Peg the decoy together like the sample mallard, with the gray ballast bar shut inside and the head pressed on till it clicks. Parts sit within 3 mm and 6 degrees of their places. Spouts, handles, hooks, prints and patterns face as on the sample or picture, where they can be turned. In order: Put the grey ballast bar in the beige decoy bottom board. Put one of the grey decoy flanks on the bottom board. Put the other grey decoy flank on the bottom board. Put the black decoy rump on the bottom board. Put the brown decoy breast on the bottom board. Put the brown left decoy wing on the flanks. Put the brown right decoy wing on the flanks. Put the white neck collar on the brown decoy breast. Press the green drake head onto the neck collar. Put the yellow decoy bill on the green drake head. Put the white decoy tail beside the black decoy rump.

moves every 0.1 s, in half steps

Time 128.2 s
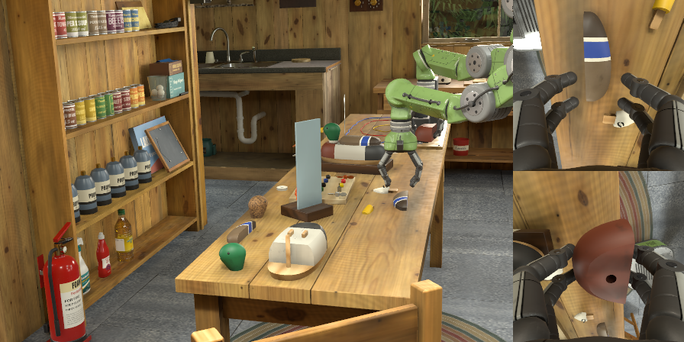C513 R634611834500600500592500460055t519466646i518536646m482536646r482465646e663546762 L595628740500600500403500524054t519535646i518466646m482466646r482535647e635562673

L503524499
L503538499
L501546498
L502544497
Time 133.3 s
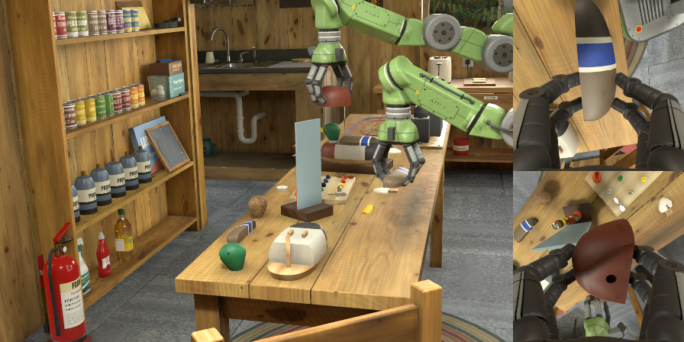C513 R543562719499600500583500556055t519466646i518536646m482536646r482465646e618521723 L578606663500600500583500445035t519526646i518475646m482476645r482525646e644571634

R513504384497480501500
R516516397497484501500
R513540427498490499500
R508564460500494500500e507538483
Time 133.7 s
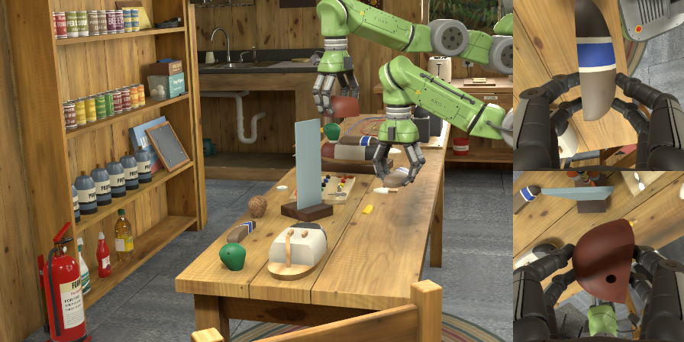C513 R545568700500600500577500564055t519466646i518536646m482536646r482465646e619525714 L578606663500600500583500445035t519526646i518475646m482476645r482525646e644571634

R506582484
R504588498
R503582502
R503570502
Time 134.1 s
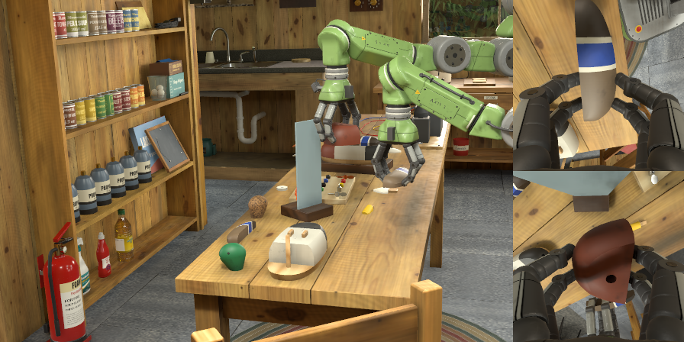C513 R545586699500600500576500564055t519466646i518536646m482536646r482465646e620535713 L578606663500600500583500445035t519526646i518475646m482476645r482525646e644571634

R503544499
R503522499
hold
hold
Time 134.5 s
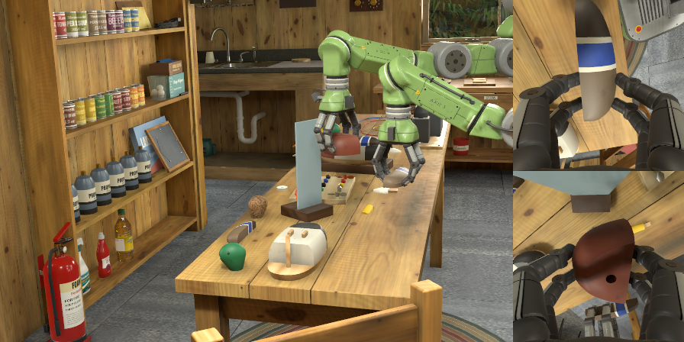C513 R545591699499600500576501564055t519466646i518536646m482536646r482465646e621539713 L578606663500600500583500445035t519526646i518475646m482476645r482525646e644571634

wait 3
R503498502 L501498503
hold
hold
R504498501
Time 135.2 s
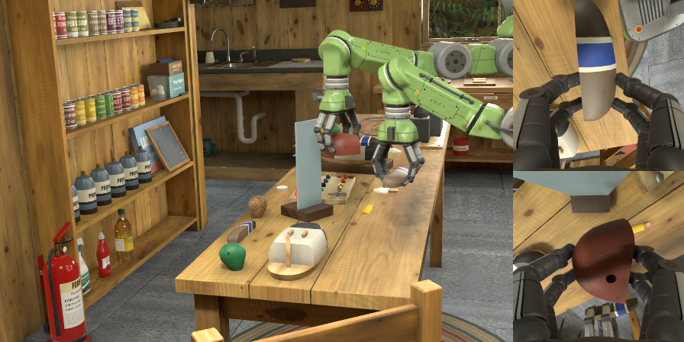C513 R545591699499600500576501564055t519466646i518536646m482536646r482465646e621539713 L578606664500600500583500445035t519526646i518475646m482476645r482525646e644571635

hold
B500500501
R502498501 B505501508
B513504521
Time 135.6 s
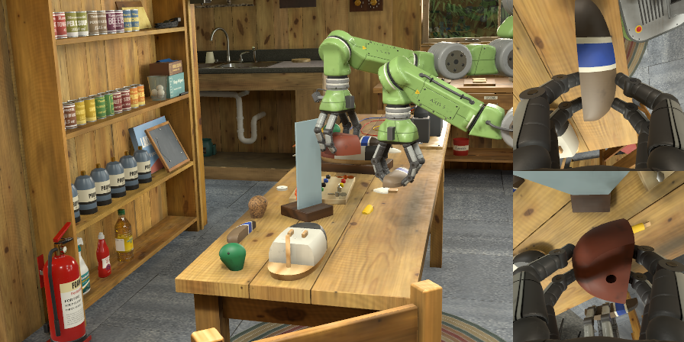C513 R545591698499600500576501565055t519466646i518536646m482536646r482465646e620540713 L578606663500600500584500445035t519526646i518475646m482476645r482525646e643571634

L500500500 B522507536
B530509549
B537512560
B542514568
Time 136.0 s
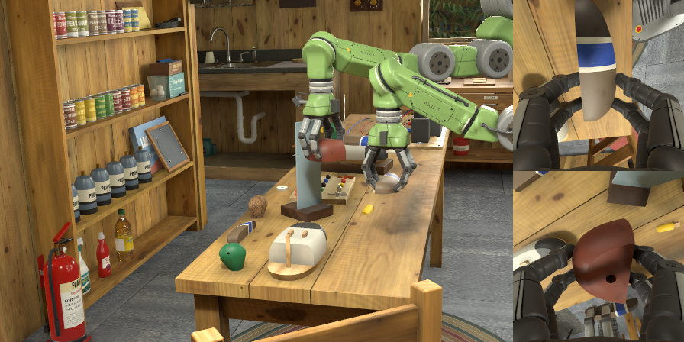C513 R531591677499600499567501575055t519466646i518536646m482536646r482465646e603539701 L568606646500600500590500457035t519526646i518475646m482476645r482525646e637571626

B544515572
B545515574
B544515573
B541514568
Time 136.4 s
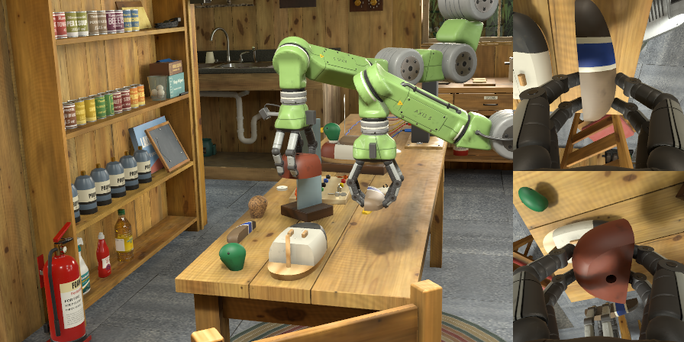C513 R513591638500600499549501587055t519466646i518536646m482536646r482465646e580539677 L556606616500600500597500478035t519526646i518475646m482476645r482525646e628571611

B536512560
B529510549
B521507535
B513504521
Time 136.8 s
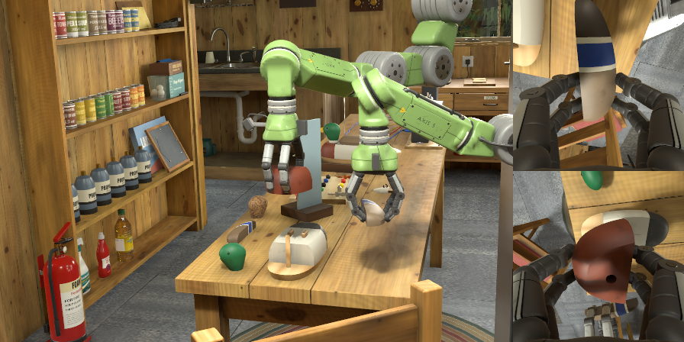C513 R507592608500600500536500593055t519466646i518536646m482536646r482465646e567539658 L553606593500600500600500492035t519526646i518475646m482476645r482525646e625571600

hold
hold
hold
hold
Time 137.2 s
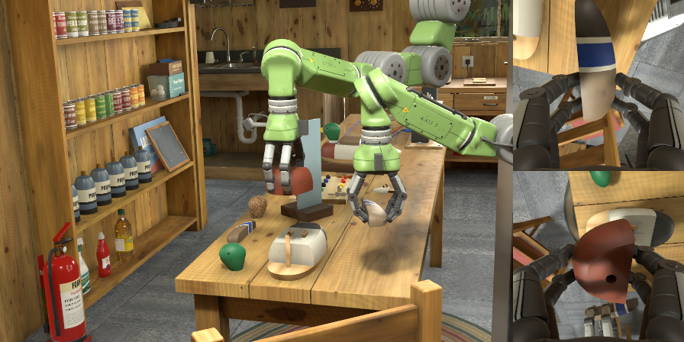C513 R507591607499600499534501594055t519466646i518536646m482536646r482465646e566540656 L553606592500600500600500494035t519526646i518475646m482476645r482525646e625571599

Li501529489m501527490r501474491
hold
hold
hold
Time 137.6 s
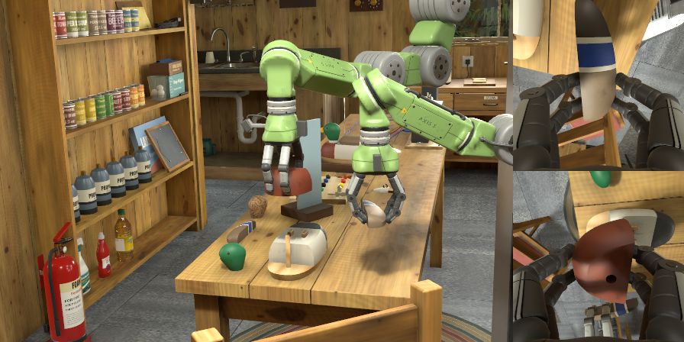C513 R507591606500600499534501594055t519466646i518536646m482536646r482465646e566539656 L553606592500600500600500494035t519526646i518475646m482476645r482525646e624571599

hold
R503504502t500530490i500454480m500454480
R503516499
R502540497
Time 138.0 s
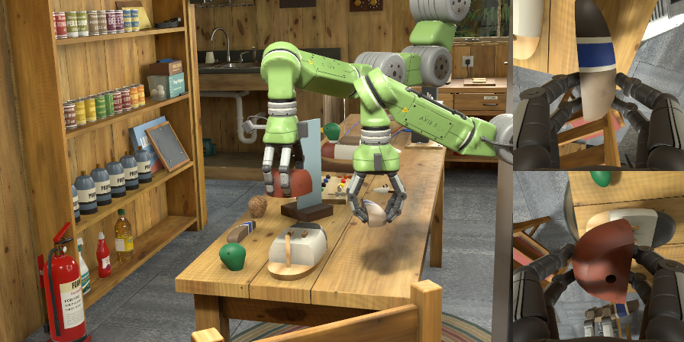C513 R507593606500600499534501594054t519465646i518536646m482535646r482465646e566540656 L553606592500600500600500494035t519526646i518475646m482476645r482525646e624571599

R502562497
R501578498
R502578501497500501500
R503558502
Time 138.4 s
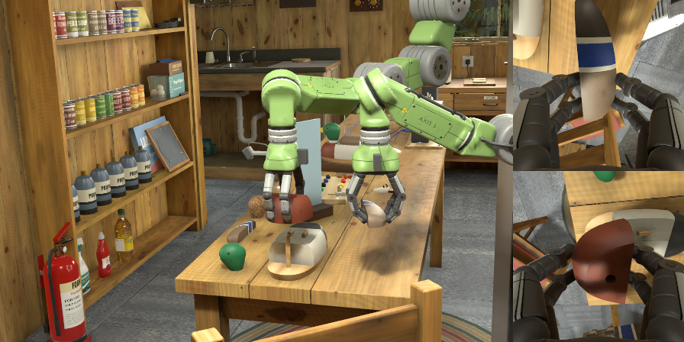C513 R507608606500600499534501594054t519465646i518536646m482535646r482465646e566547656 L553606592500600500600500494035t519526646i518475646m482476645r482525646e624571599

R503534502
R502514501
hold
hold
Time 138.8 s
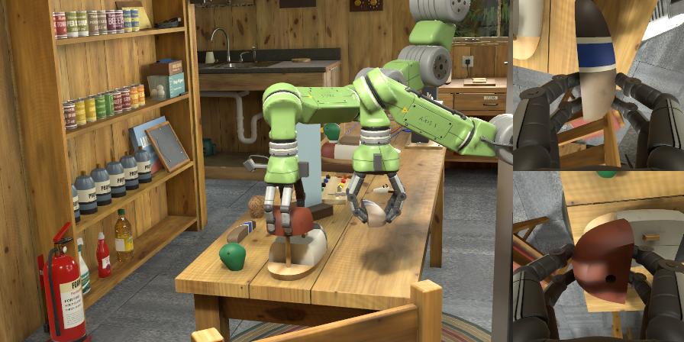C513 R507613606500600498534502594054t519465646i518536646m482535646r482465646e566549657 L553606592500600500600500494035t519526646i518475646m482476645r482525646e624571599

hold
R502498501502498501500
R500502500
R500510500501498498500
R502518501
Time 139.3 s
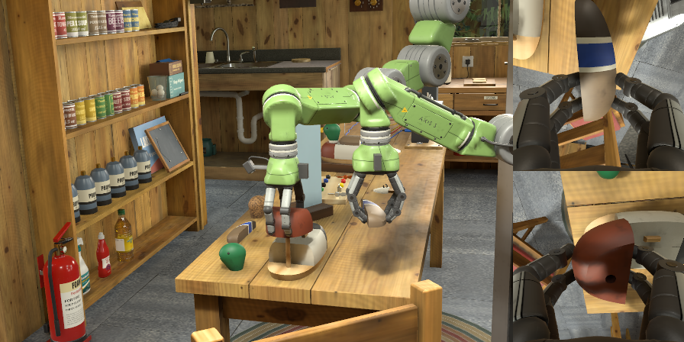C513 R507614605500600499533501594054t519465646i518536646m482535646r482465646e566549656 L553606592500600500600500494035t519526646i518475646m482476645r482525646e624571599

R502524501
R502526501
R503526502
R503534502i501455481m501455481
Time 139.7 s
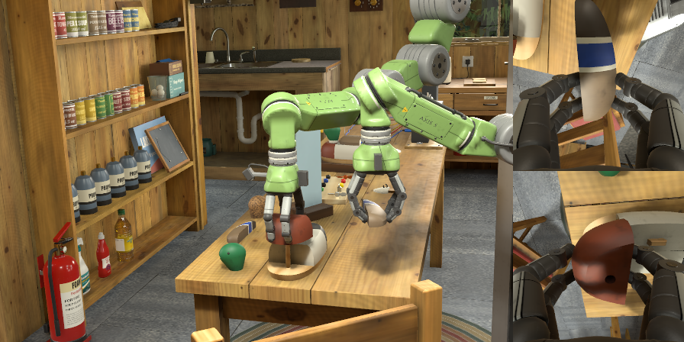C513 R506618605500600499533500594054t519465646i518536646m482535646r482465646e565550655 L553606592500600500600500494035t519526646i518475646m482476645r482525646e624571599

R502540501
R502540501
R503534502
R503524502
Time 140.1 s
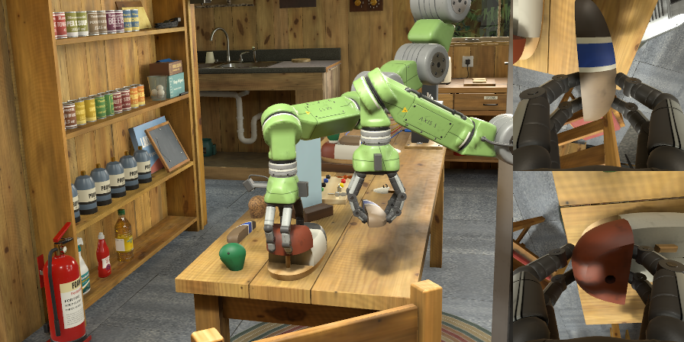C513 R506624605500600500533500594054t519465646i518535646m482535646r482465646e565551655 L553606592500600500600500494035t519526646i518475646m482476645r482525646e624571599

R503512502
R503510502t499531489i500456483m500456483
R503504502
R503500502
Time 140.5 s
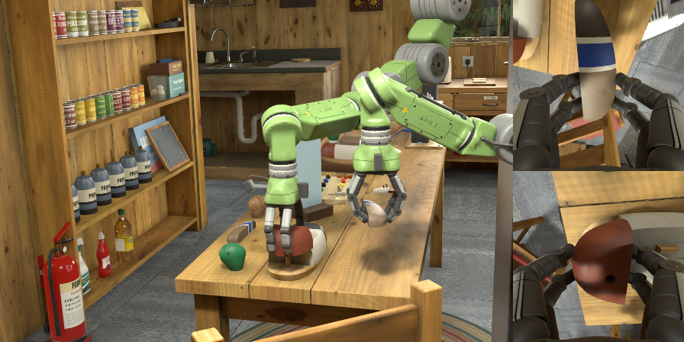C513 R506624605500600500533500594054t519465646i518535646m482535646r482465646e565551655 L553606592500600500600500494035t519526646i518475646m482476645r482525646e624571599

hold
hold
hold
Rt500517496i500476494m500476494r500524494
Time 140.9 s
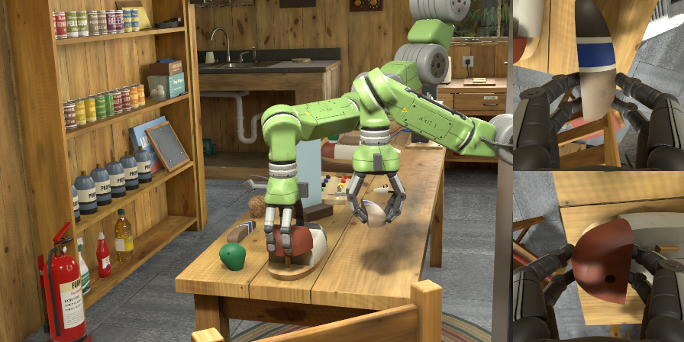C513 R506624605500600500533500594054t519465646i518535646m482535646r482465646e565552655 L553606592500600500600500494035t519526646i518475646m482476645r482525646e624571599

Rt500501500i500500501m500500501r500501500
Rt500499500i500501500m500501500r500499500
Rt500499500i500501500m500501500r500499500
Rt500498500i500501500m500501500r500499500
Rt500498500i500502500m500502500r500498500
Rt500497500i500503500m500503500r500497500
Ri500503500m500503500
Ri500503500m500503500
Ri500503500 Li501529488m501527489r501474490
hold
R502498504m500502500
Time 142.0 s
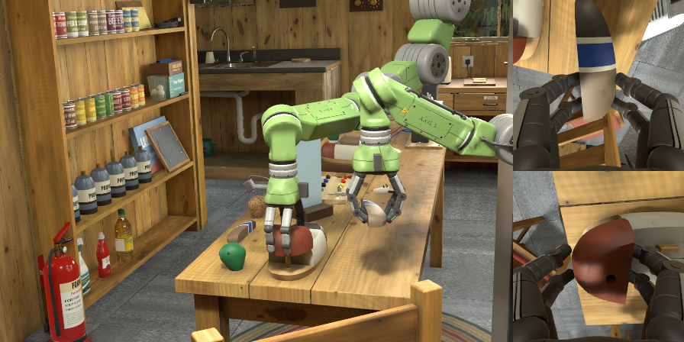C513 R507624605500600500533500594065t519459646i518541646m482540646r482459646e565552655 L553606592500600500600500494035t519526646i518475646m482476645r482525646e624571599

R501490503
R501474503 Li501528488m501527489r501474490
R502458501i500499500m500500501 Li501528488m501527489r501474490
R503448499 Li501528488m501527489r501474490
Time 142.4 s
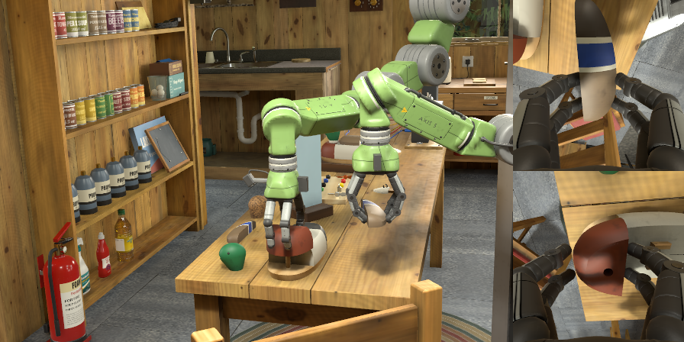C513 R507620606500600499533501594066t519459646i518542646m482542646r482459646e566551656 L553606592500600500600500494035t519526646i518475645m482476645r482525646e624571599

R498452492 Li501528489m501527490r501474490
R495468479i500499501m500499500
R492484473
R493494474
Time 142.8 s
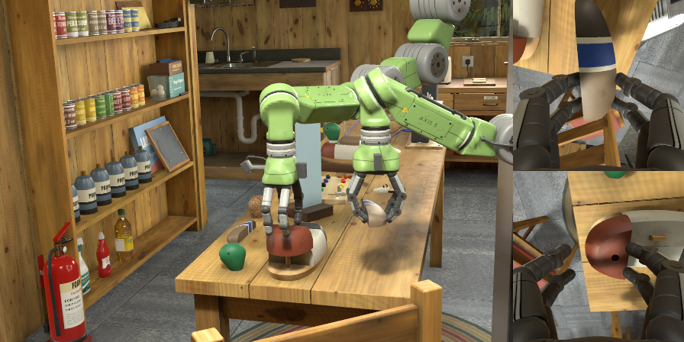C513 R505613602500600499533500594066t519459646i518541647m482541647r482459646e563547653 L553606592500600500600500494035t519526646i518475645m482476645r482525646e624571599

R496502481
R500512493
R502520501
R502528504
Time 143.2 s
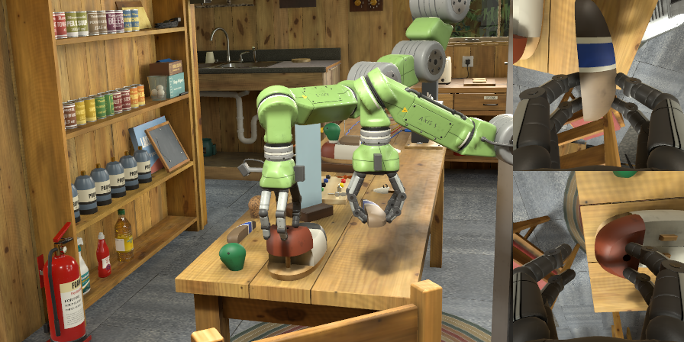C513 R504614599500600500533500594066t519459646i518541647m482541646r482459646e562545651 L553606592500600500600500494035t519526646i518475645m482476645r482525646e624571599

R502538504
R502540504
R501540503
R502540504
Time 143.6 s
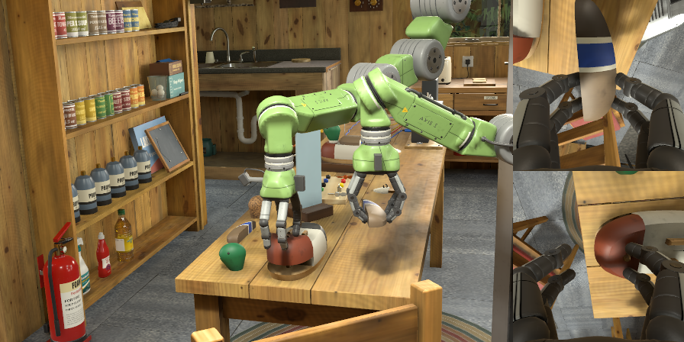C513 R504619599501600501533499594066t519459646i518541646m482541646r482459646e561546650 L553606592500600500600500494035t519526646i518475645m482476645r482525646e624571599

R502540504
R502538504
R502536504
R502534504 Li501528488m501527489r501474490
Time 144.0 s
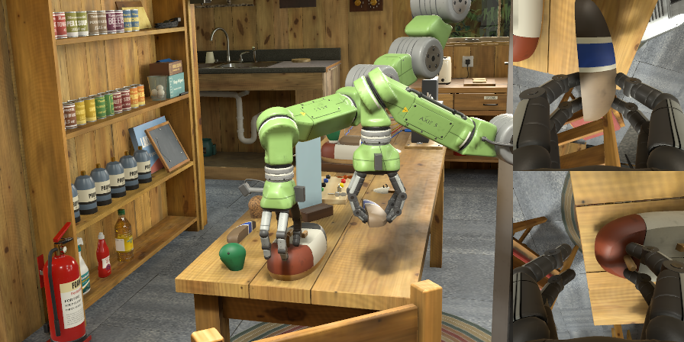C513 R504624599500600501533499594066t519459646i518542646m482542646r482459646e560546649 L553606592500600500600500494035t519526646i518475645m482476645r482525646e624571599

R504534505m500497501 Li501528488m501527489r501474490
R503534507497498501500 Li501528488m501527489r501474490
R503528507i500497501 Li501528489m501527490r501474490
R503518507m500496502 Li501528489m501527490r501474490
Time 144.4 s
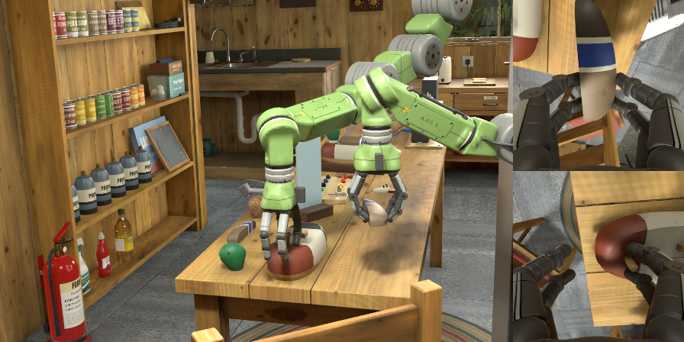C513 R504624599500600502533498594067t519459646i518542646m482542646r482459646e559545648 L553606592500600500600500494035t519526646i518475645m482476645r482525646e624571599

R503510507 Li501528488m501527489r501474490
R504504505i500497501m500496502 Lt499479492i501528488m501527489r501474490
R502502504i500498502 Li501528489m501527490r501474490
R502502504i500498501 Li501528489m501527490r501474490
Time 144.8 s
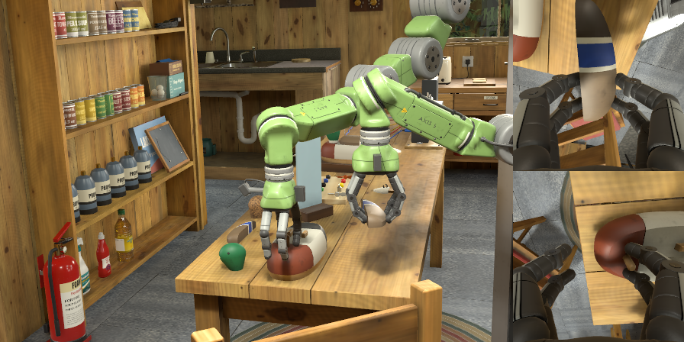C513 R505624599501600501533499594065t519459646i518540647m482541647r482459646e561547649 L553606592500600500600500494035t518526646i518475645m482476645r482525646e624571599

Li501528488m501527489r501474490
Li501528488m501527489r501474490
Li501528488m501527489r501474490
R501498503 Li501528488m501527489r501474490
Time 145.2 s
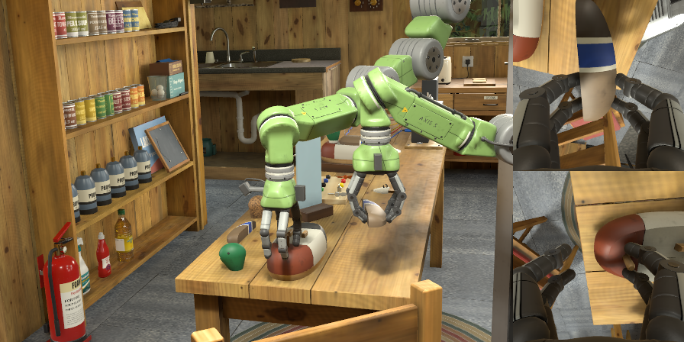C513 R505624599500600500533500594065t519459646i518540647m482540647r482459646e561547650 L553606592500600500600500494035t518526646i518475645m482476645r482525646e624571599

R502488504m500498500 Li501528488m501527489r501474490
R499470509499504502500i500501499 L498498503i501528488m501527489r501474490
R495450521499512502500m500501499 L494498508500502500500i501528488m501527489r501474490
R486450546500526500500t500505500i500496499m500496499r500505500 L480498525500506500500i501528489m501527490r501474490
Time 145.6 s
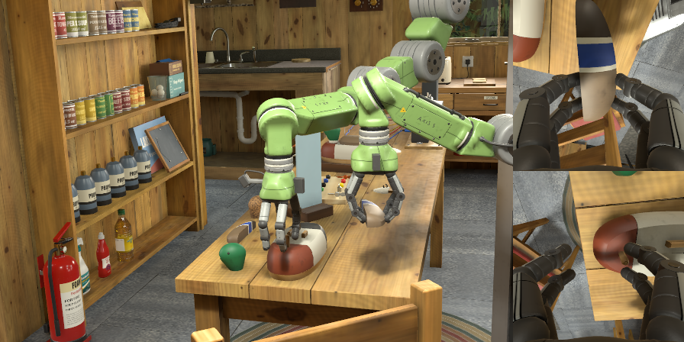C513 R504620600500600500535500594064t519459646i518540647m482538648r482459646e562548652 L552606592500600500600500494035t518526646i518475645m482476645r482525646e624571599

R474466574500544500500i500495500 L459498547500512500500
R464484596500558500500t500505500r500505500 L436498566499516502500
R458494612501566498500t500508499i500488499m500488498r500512499 L420498579499518502500
R456498615501570498500t500501500i500499500m500499500r500501500 L414500585500520500500
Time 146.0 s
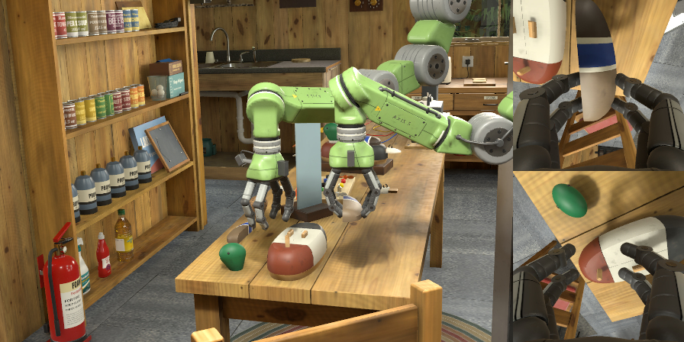C513 R497613619499600500569501572052t519466646i518534647m482533646r482466646e562551662 L540606605501600499598499483035t518526646i518475645m482476645r482525646e612570603

R458500616500572500500m500502500 L413502586502522501500
R459508615500570500500 L422514580501520503500
R459516615501570498500 L435532567502518504500
R459526615503570499500 L456546548502512504500
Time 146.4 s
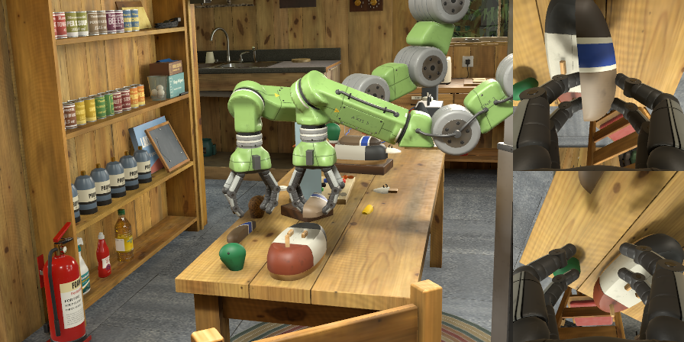C513 R487615644500600499596500528053t519465646i518534647m482534646r482465646e559554673 L523610621501600499595499469035t518526646i518475645m482476645r482525646e596566610

R459540615502570501500 L476550525502506504500
R463548605502566501500 L493540507
R466544593502558501500 L500522500
R475532570502544501500 L504508498
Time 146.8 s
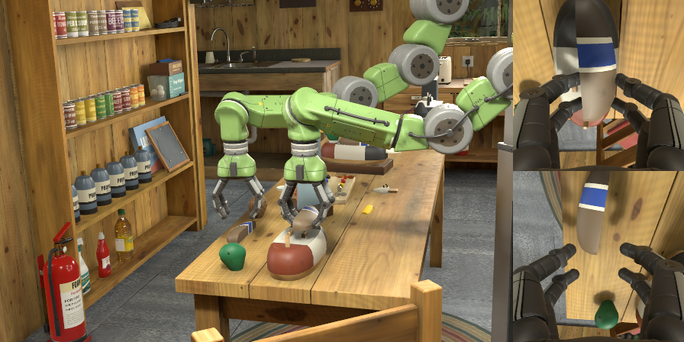C513 R479625666500600500598500480053t519465646i518534647m482535646r482465646e554556682 L519618625500600500594500466035t518526646i518475645m482476645r482525646e595566611

R487520542502526501500 Le500478500
R498508518502512501500
R502500504
hold
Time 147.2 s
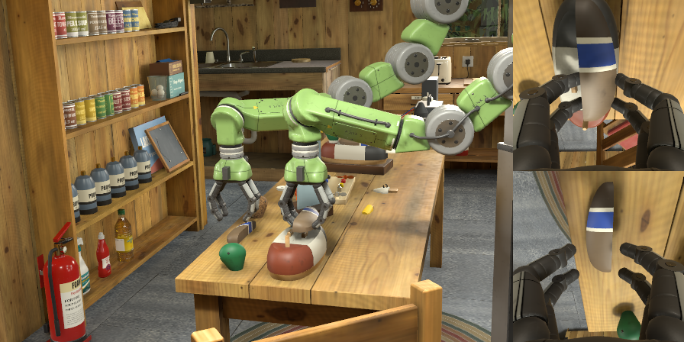C513 R477628672500600500595500468053t519465646i518534647m482535646r482465646e553556684 L519618625500600500594500466035t518526646i518475645m482476645r482525646e595567611

hold
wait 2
R502498497 Le496474499
Le496474499
Le496474499
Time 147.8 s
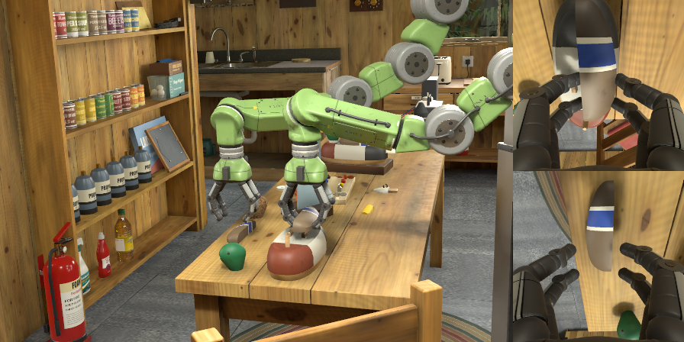C513 R476628672500600500595500468053t519465646i518534647m482535646r482465646e553556684 L519618625500600500594500466035t518526646i518475645m482476645r482525646e595567611

Le496474499
Le496474499
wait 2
L501498496499502502500
L500500493499504502500
L500510493499504502500
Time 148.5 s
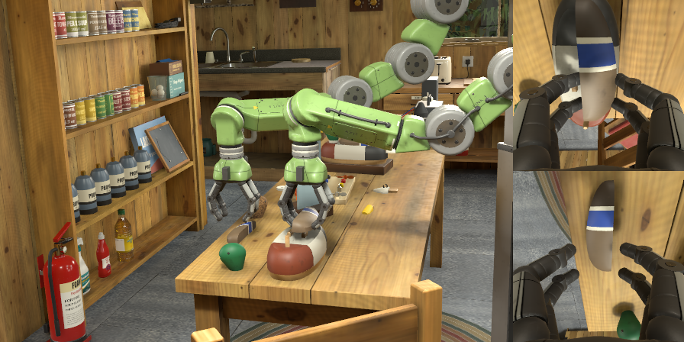C513 R476628672500600500595500468053t519465646i518534647m482535646r482465646e553556684 L519619624499600500594501465035t518526646i518475645m482476645r482525646e595567611

L501518496499504502500
L502524497
L504526498
L504524498
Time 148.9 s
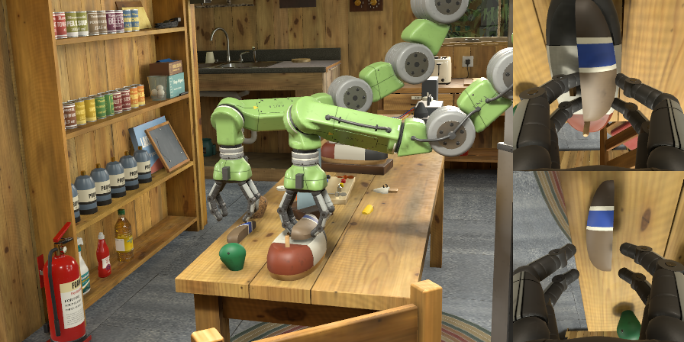C513 R476628672500600500595500468053t519465646i518534647m482535646r482465646e553556684 L519623624498600499593501463035t518526646i518475645m482476645r482525646e596567610

L504526498
L504524498
Lt500480493m500528489r500472489
L504512498
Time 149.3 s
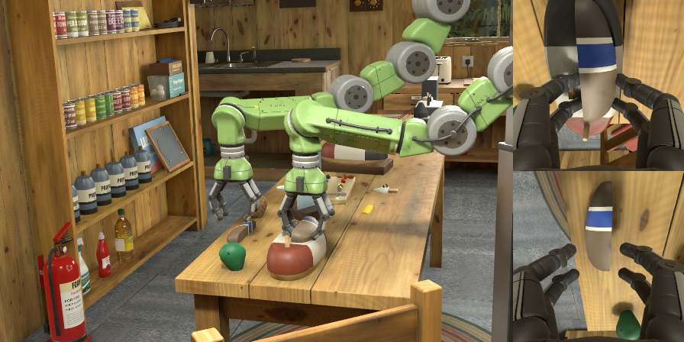C513 R477627672500600500595500468053t519465646i518534647m482535646r482465646e552556684 L519624624498600499593502463035t518526646i518475645m482476645r482525646e595567610

L504508498
L504502498
L504500498
L504498498
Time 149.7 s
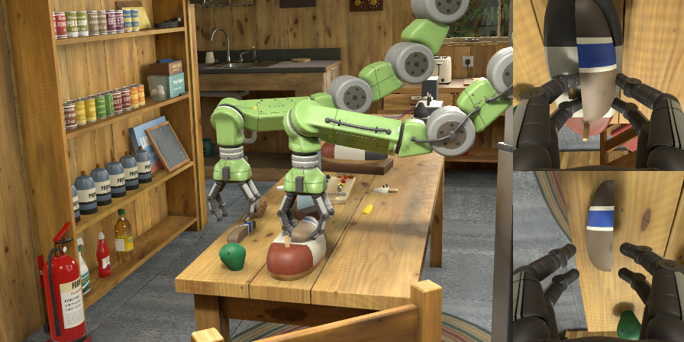C513 R476628672500600500595500468053t519465646i518534647m482535646r482465646e552556684 L519624624498600499593501463035t518526646i518475645m482476645r482525646e596567610

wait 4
L504500498
L505500496
hold
hold
Lt500485495i500522492m500522492r500478492
Lt500495499i500508498m500508498r500492498
L504498498t500501500i500499500m500499500r500501500
Lt500501500i500499500m500499500
Lt500502500i500499500m500499500r500502500
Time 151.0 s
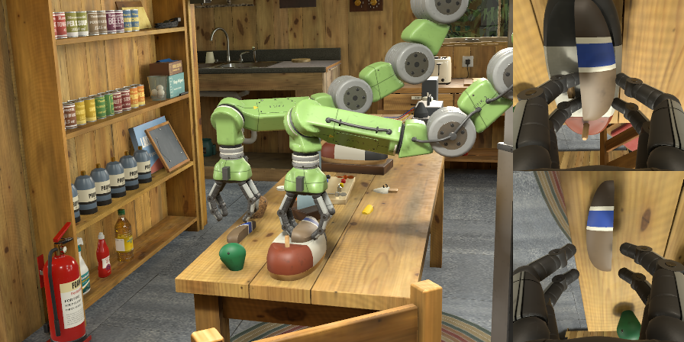C513 R476628672500600500595500468053t519465646i518534647m482535646r482465646e553556684 L519624624498600499593501463040t518528646i518472646m482473646r482526646e596568610

Lr500501500
L504498498
L504490498i500501500
L505480496t500499500m500501500
L512462489500498500500
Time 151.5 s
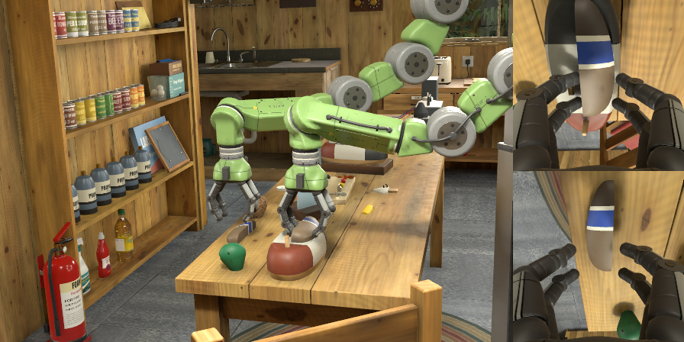C513 R476628672500600500595500468053t519465646i518534647m482535646r482465646e553556684 L519622623498600499593501463041t518528646i518471646m482472646r482527646e596568610

L525448478500494500500
L549454456500488500500i500503499m500503499
L570472436498484499500i500501500m500500499r500501500
L586488423498482499500t500501500i500499500m500498500r500502500
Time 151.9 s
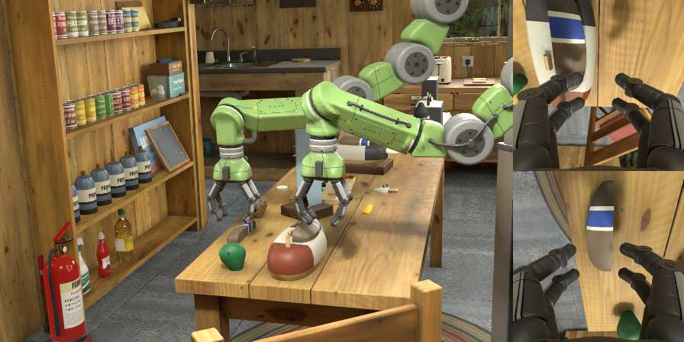C513 R476628672500600500595500468053t519465646i518534647m482535646r482465646e553556684 L530614613498600499596502472039t518528646i518473646m482473645r482527646e603571607

L589496418500480500500t500502501i500498501m500497501
L590504416499478497500i500498501r500502501
L585510420499480497500
L571512434499484497500
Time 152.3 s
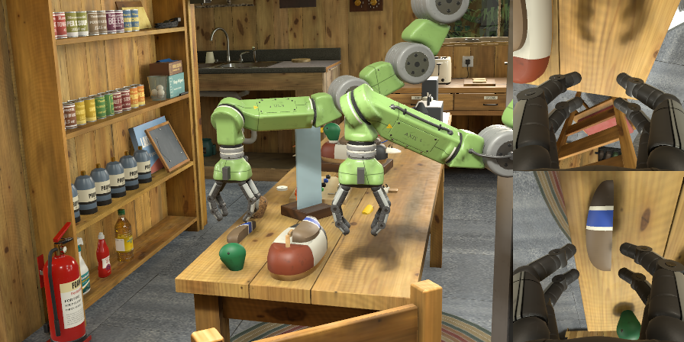C513 R477628672500600500595500468053t519465646i518534647m482535646r482465646e552556684 L548615596498600499599502486043t518530647i518471647m482471646r482530647e620577601

L552512451498488499500
L531508472498492499500
L513504487
hold
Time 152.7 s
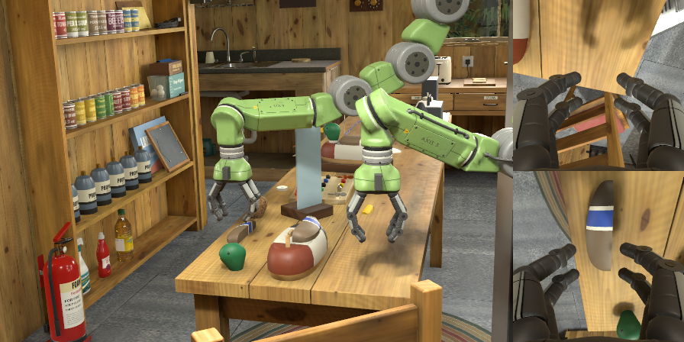C513 R477628672500600500595500468053t519465646i518534647m482535646r482465646e552556684 L553616591499600499600501491043t518530647i518471647m482471646r482530647e627579599

hold
hold
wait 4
L502500501
hold
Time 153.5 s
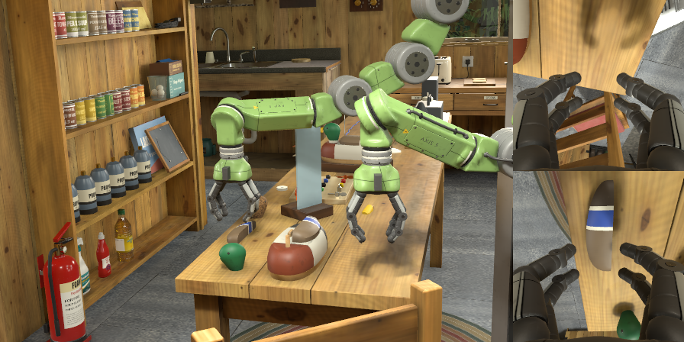C513 R476628672500600500595500468053t519465646i518534647m482535646r482465646e552556684 L553616591499600498600501491043t518530647i518471647m482471646r482530647e626579599

L502498501
hold
hold
R503502502
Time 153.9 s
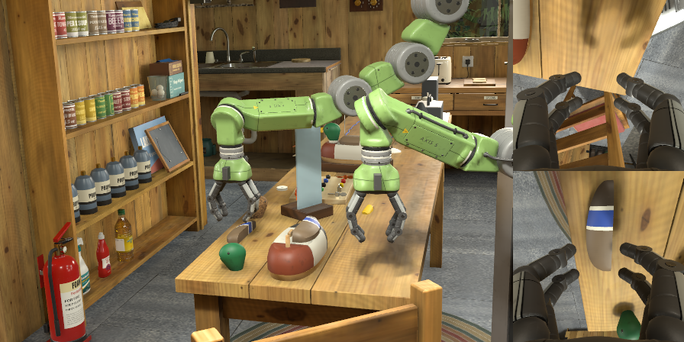C513 R476628672500600500595500468053t519465646i518534647m482535646r482465646e552556684 L553616591499600498600501490043t518530647i518471647m482471646r482530647e626578599

R505508503
R505524503
R504538501497500501500
R504546501
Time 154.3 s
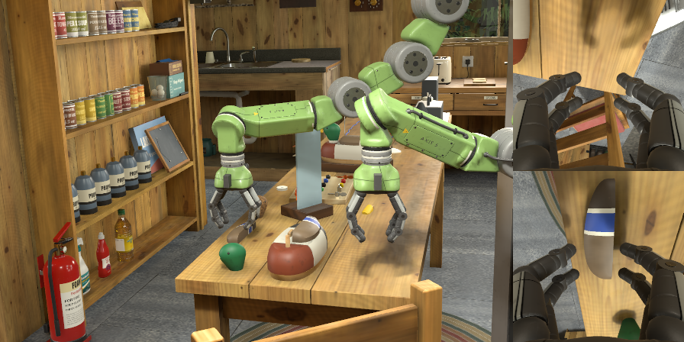C513 R477634672500600499595500468053t519465646i518534647m482535646r482465646e552557684 L553616591499600498600501490043t518530647i518471647m482471646r482530647e626578599

R503544499
R503532499
R502516501
R502504501
